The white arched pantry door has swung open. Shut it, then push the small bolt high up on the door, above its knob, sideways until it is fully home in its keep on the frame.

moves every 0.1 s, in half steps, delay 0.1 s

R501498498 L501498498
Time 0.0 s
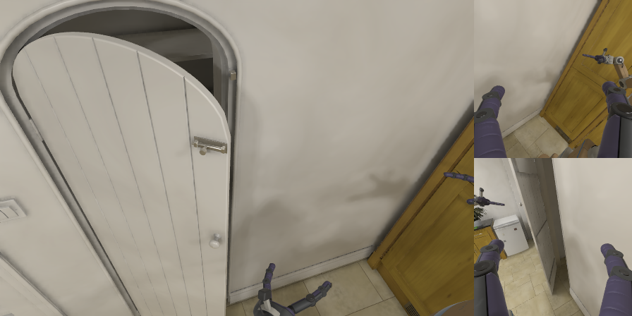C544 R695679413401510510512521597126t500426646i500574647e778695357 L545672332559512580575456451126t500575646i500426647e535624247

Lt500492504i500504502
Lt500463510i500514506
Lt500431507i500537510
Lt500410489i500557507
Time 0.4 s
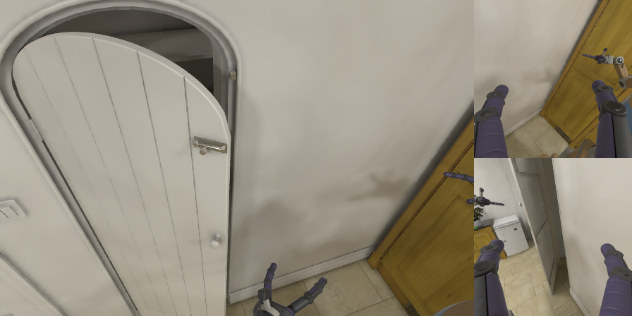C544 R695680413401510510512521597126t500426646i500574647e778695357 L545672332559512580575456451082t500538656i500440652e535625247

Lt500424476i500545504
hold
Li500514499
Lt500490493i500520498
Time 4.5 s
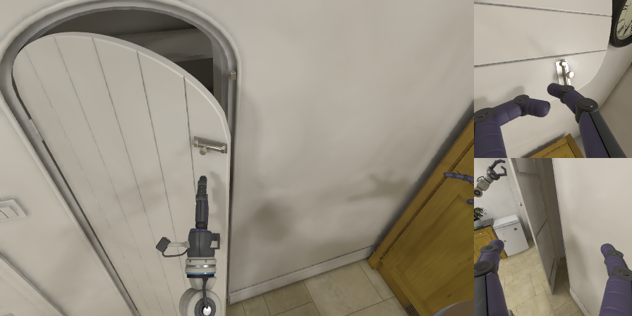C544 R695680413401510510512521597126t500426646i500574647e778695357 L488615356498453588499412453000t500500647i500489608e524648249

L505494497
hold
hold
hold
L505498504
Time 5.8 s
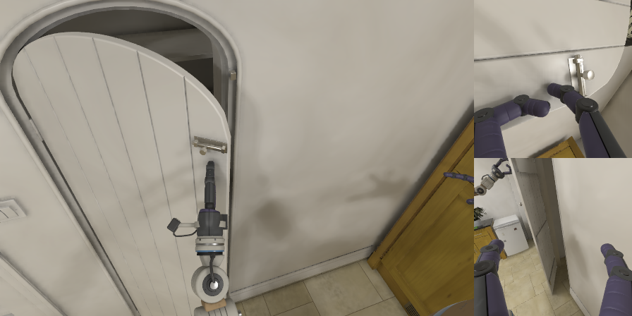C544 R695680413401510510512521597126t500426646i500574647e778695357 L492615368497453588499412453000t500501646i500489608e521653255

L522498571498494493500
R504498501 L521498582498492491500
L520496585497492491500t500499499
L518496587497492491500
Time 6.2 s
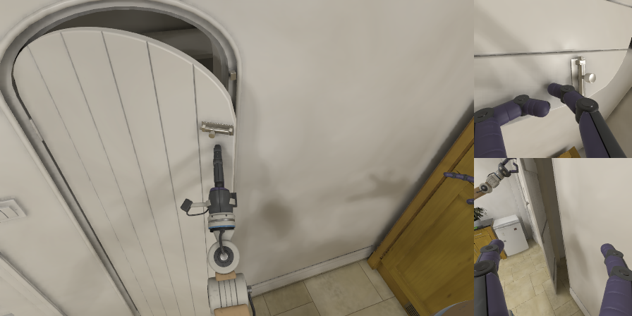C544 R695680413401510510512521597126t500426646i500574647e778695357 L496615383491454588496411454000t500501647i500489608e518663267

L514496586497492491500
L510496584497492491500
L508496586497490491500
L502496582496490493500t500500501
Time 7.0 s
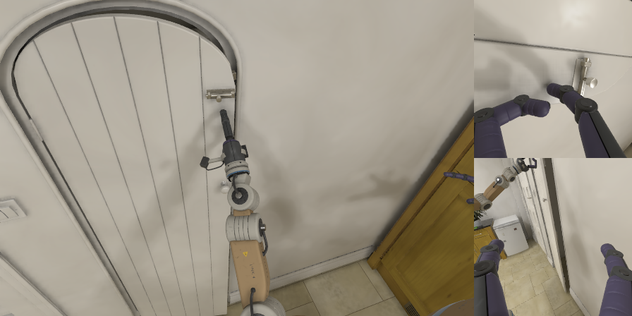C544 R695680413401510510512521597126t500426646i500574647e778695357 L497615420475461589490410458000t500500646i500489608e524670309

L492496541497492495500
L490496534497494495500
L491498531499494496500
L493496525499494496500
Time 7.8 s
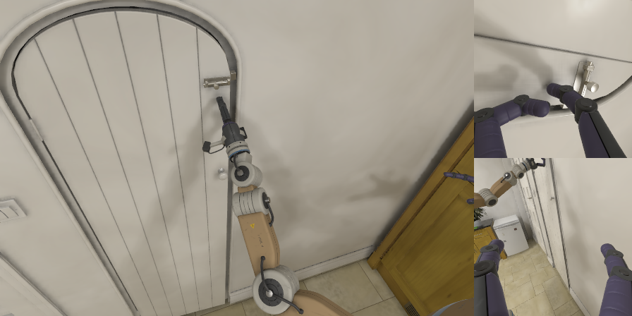C544 R695680413401510510512521597126t500426646i500574647e778695356 L494615433468465588489409459000t500500646i500489608e530665321

L499498498
hold
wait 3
L500496494
L498496491
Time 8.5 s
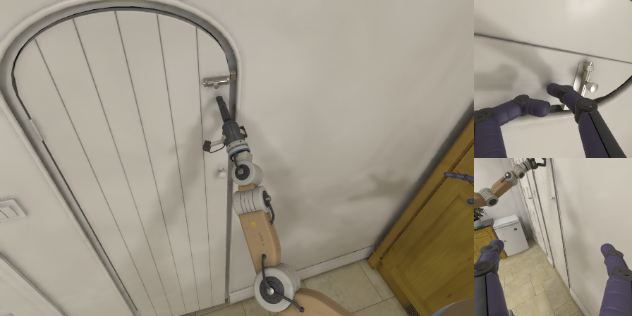C544 R695680413401510510512521597126t500426646i500574647e778695356 L494615433467465587488410459000t500500646i500489608e531665322

hold
hold
hold
L501498498
L499498502
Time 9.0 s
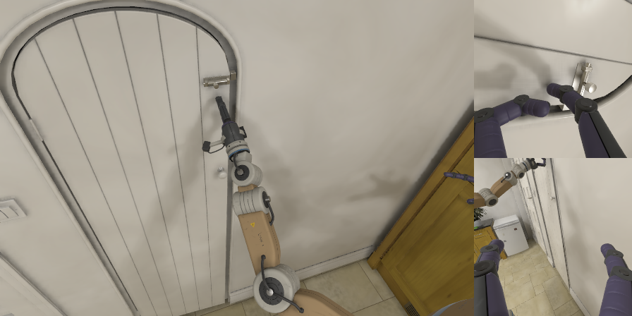C544 R695680413401510510512521597126t500426646i500574647e778695356 L494615433467465587488410459000t500500646i500489608e531665322

L498496506
L498496508
L497498510
L498498508t500501500
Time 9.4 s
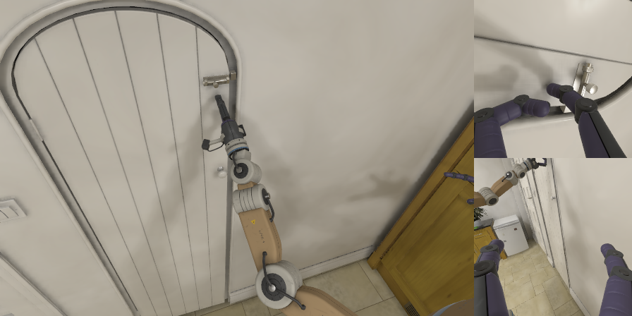C544 R695679413401510510512521597126t500426646i500574647e778695356 L493615435467464587488410459000t500499646i500489608e532664324

L496498507
L498498506
L498498506
L496496505
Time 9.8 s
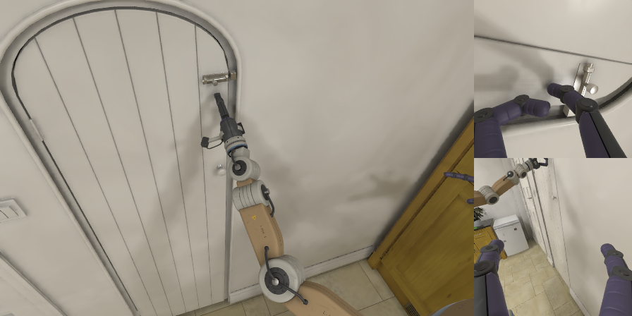C544 R695680413401510510512521597126t500426646i500574647e778695356 L493615437467465587488410459000t500500646i500489608e534662326

L496498507
L498498508
L498498508
L498496506
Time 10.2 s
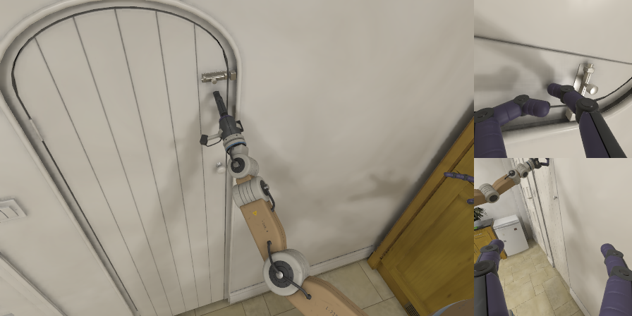C544 R695680413401510510512521597126t500426646i500574647e778695356 L492615439467464587488410459000t500500646i500489608e536659329

L502500494
hold
hold
hold
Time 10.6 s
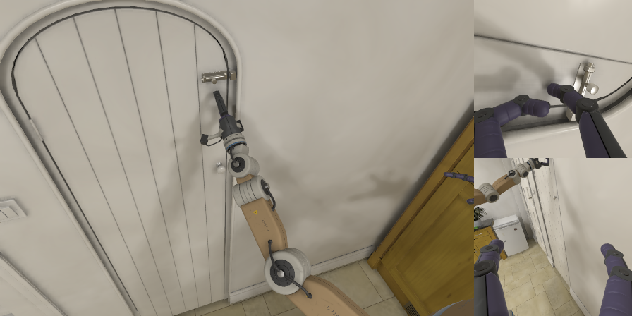C544 R695680413401510510512521597126t500426646i500574647e778695357 L492615440467464587488410459000t500500646i500489608e537659329

hold
hold
L496492484
L492486477
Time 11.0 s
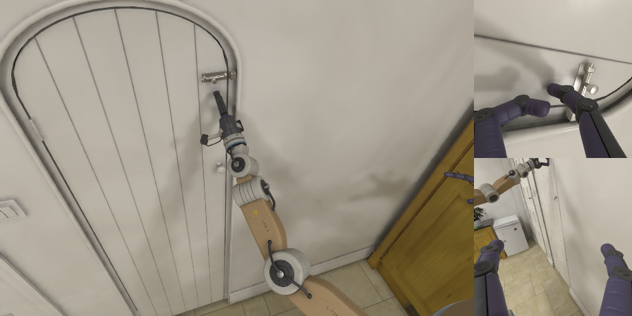C544 R695680413401510510512521597126t500426646i500574647e778695356 L492615439467465587488410459000t500500646i500489608e537659329

L483474472
L478462470
L478456477
L482456484
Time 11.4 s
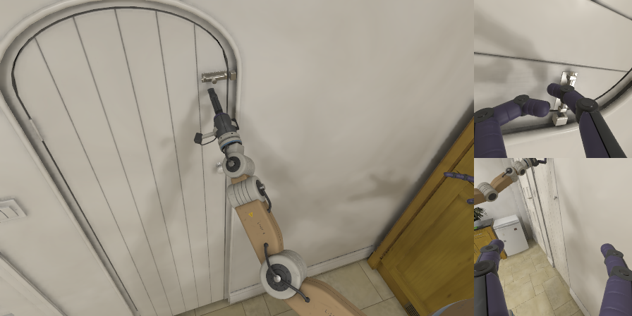C544 R695679413401510510512521597126t500426646i500574647e778695356 L488609435467464587488410459000t500500646i500489608e534657326

L492460491
L500470494
L502482494
hold
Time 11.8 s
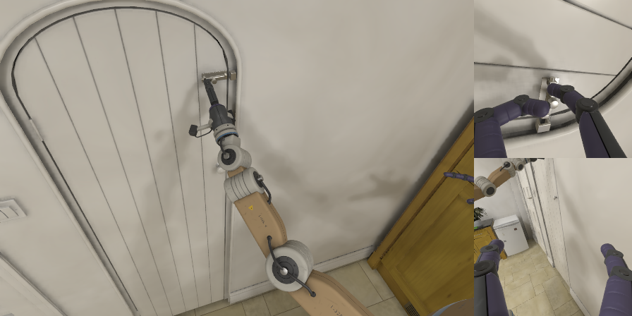C544 R695680413401510510512521597126t500426646i500574647e778695356 L486602434467464587488410459000t500500646i500489608e537649327

hold
hold
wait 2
L504500493
hold
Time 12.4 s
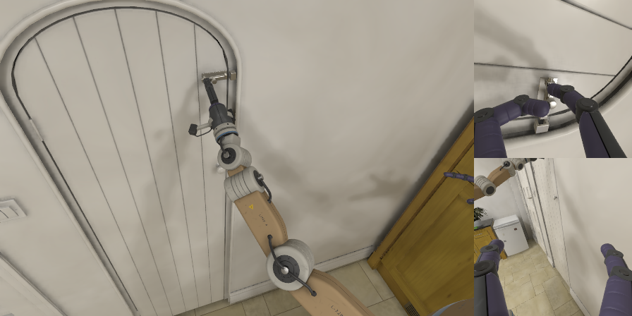C544 R695680413401510510512521597126t500426646i500574647e778695356 L486602434467465587488410459000t500500646i500489608e537649327

hold
hold
L506498495
L509498497
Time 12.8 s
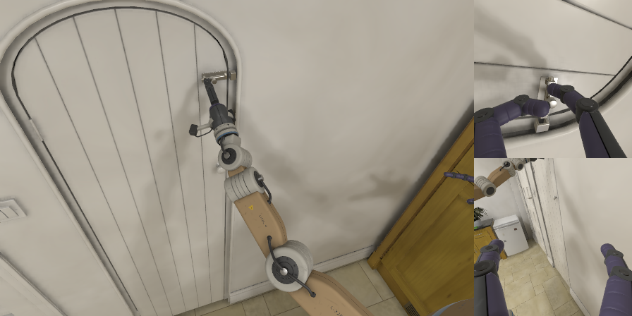C544 R695680413401510510512521597126t500426646i500574647e778695356 L486602434467464587488410459000t500500646i500489608e536649327

L513498498
L513498498
L513498498
L515498498t500499500
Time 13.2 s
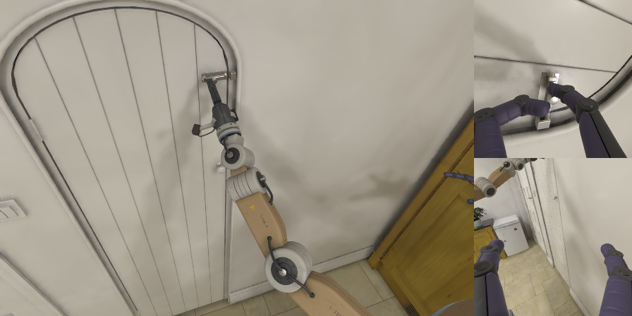C544 R695679413401510510512521597126t500426646i500574647e778695356 L488602435466465587488410459000t500501646i500489608e536650327

L516498501
L516498501
L516498501
L515498498t500499499
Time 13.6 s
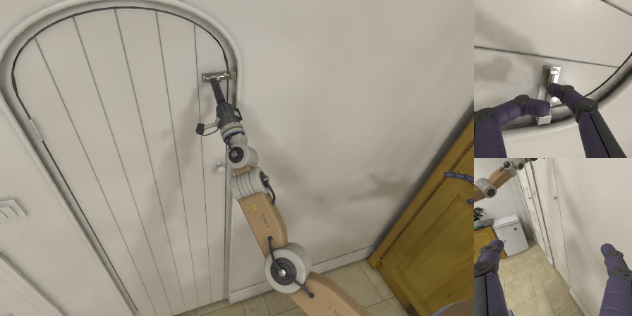C544 R695679413401510510512521597126t500426646i500574647e778695356 L491602435466465587488410459000t500500647i500489608e536651327

L515496498
L513496500
L515496500
L515498498
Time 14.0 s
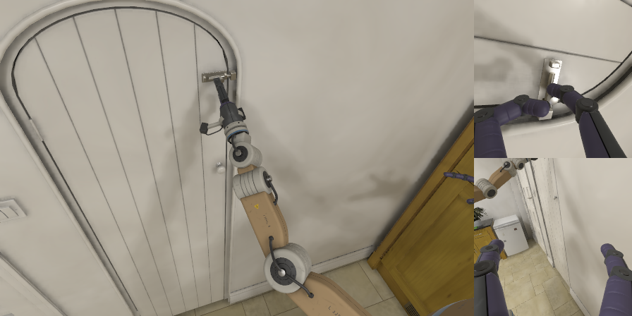C544 R695679413401510510512521597126t500426646i500574647e778695356 L493602436466465587488410459000t500500646i500489608e536652328

L513498498
L502496494
hold
hold
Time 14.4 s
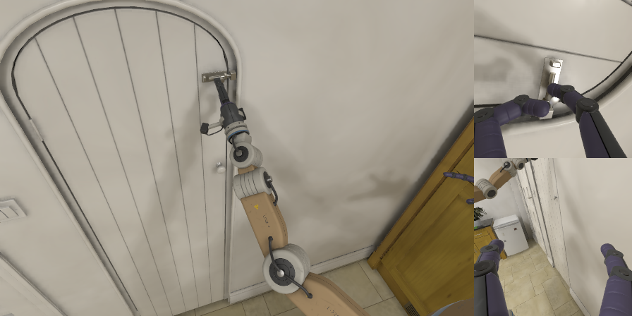C544 R695679413401510510512521597126t500426646i500574647e778695356 L493602436467465587488410459000t500500646i500489608e536653328

hold
hold
hold
L494498492
L486498483
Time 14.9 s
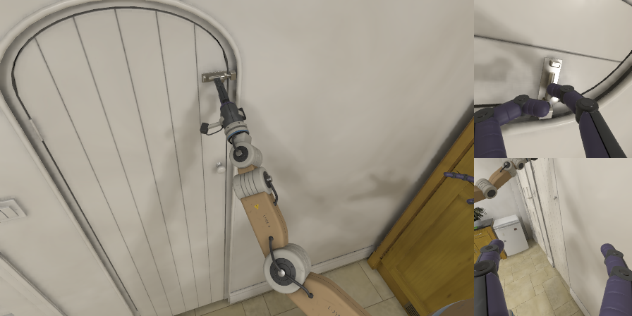C544 R695679413401510510512521597126t500426646i500574647e778695356 L492602436467465587488410459000t500500646i500489608e536652328

L488496465501502502500
L496500444501504504500
L505516420502508507500
L515530400505512510500
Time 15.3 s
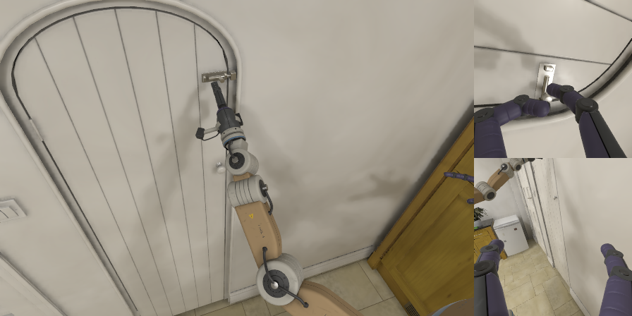C544 R695680413401510510512521597126t500426646i500574647e778695356 L491603429469463588489410459000t500499646i500489608e532655322

L523542394507514512500
L527546402504516514500t500501500
L526540422503514511500
L521530444503510509500
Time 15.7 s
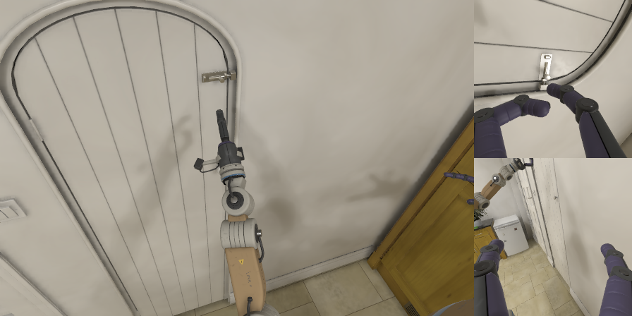C544 R695679413401510510512521597126t500426646i500574647e778695356 L496612408480459589493410457000t500500646i500489608e520668300

L513516471
hold
hold
hold
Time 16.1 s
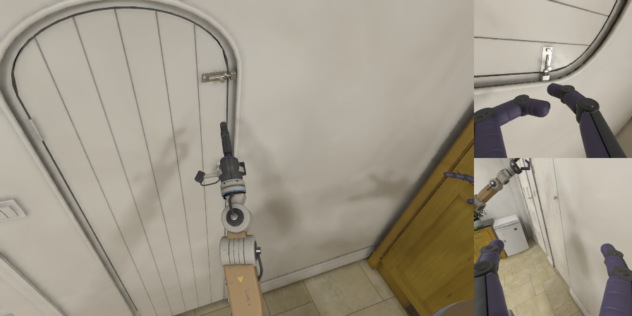C544 R695680413401510510512521597126t500426646i500574647e778695357 L498615403484457589494410456000t500500646i500489608e519671291

hold
L502496494
Lt500503502i500499504
Lt500521507i500491522
